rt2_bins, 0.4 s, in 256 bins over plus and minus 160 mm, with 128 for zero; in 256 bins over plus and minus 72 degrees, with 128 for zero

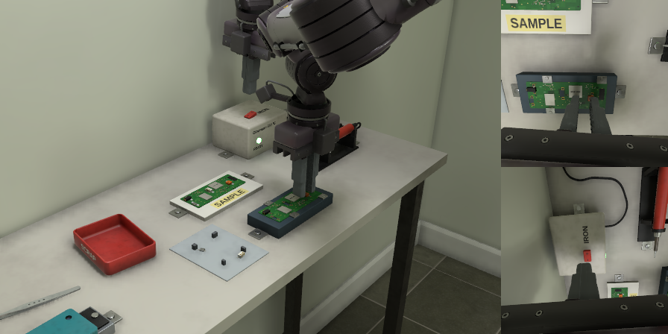R 594 -115 932, 7 -2 -100, -95 31 -7, 0. L 420 64 843, 0 0 -100, -38 -92 0, 15. Base. Camera 153 960 1358, 33 -82 -46, -92 -38 1

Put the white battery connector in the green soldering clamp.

0 128 128 128 128 128 128 255 140 180 131 128 128 78 228 128 128 128
